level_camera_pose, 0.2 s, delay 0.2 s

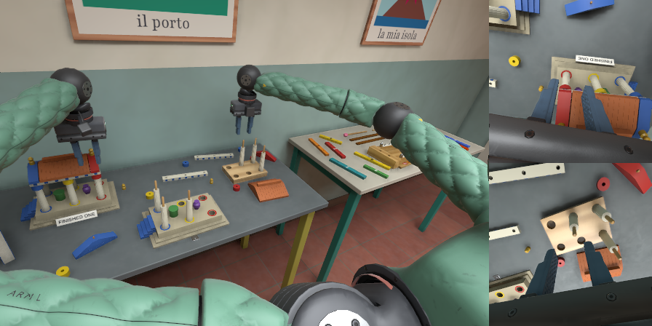R 40 462 980, 0 100 -1, 92 1 38, 36. L -399 439 653, 0 100 0, -92 0 -38, 32. Camera 651, 5 53 85, 100 -9 0
R510616495500600499592501538036 L400610413500600500408500462032

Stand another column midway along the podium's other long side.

R511638498500600499592500538036
